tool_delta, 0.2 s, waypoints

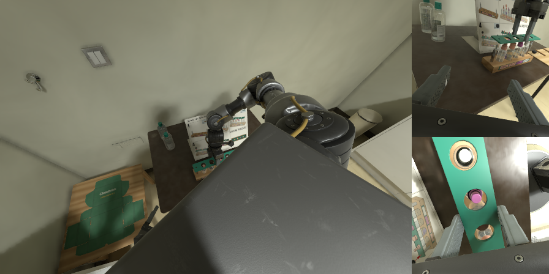R 57 736 361, 5 99 -13, 36 -14 -92, 49. L -188 717 86, 29 22 93, 95 0 -30, 83. Base. Head -44 54. Camera 865, 0 81 58, 100 0 0

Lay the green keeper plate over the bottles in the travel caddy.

R500498511492500500495 L500500500 B500500500 E501500
